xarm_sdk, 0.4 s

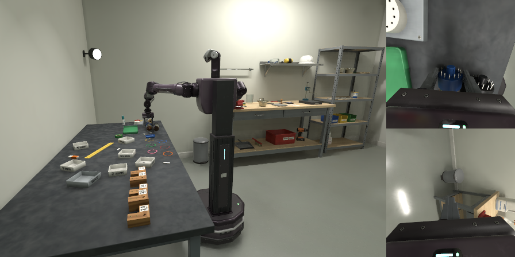R 652 -329 1049, 68 10 -73, 73 -3 68, 0. L 522 513 882, 5 -1 -100, -4 -100 0, 56. Base. Camera -1536 607 1359, 94 -25 -25, -26 -97 0
right.set_servo_cartesian([651.6, -328.7, 1048.5, 136.9, -5.4, 92.5])
right.set_gripper_position(0)
left.set_servo_cartesian([521.5, 513.4, 882.5, 179.8, -2.9, -2.3])
left.set_gripper_position(431)
base.move(0.0, 0.0, 0.0)

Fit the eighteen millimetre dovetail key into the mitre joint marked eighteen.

right.set_servo_cartesian([651.4, -328.9, 1048.7, 136.9, -5.4, 92.5])
left.set_servo_cartesian([506.5, 529.1, 887.4, 180.2, -2.9, 0.9])
left.set_gripper_position(385)
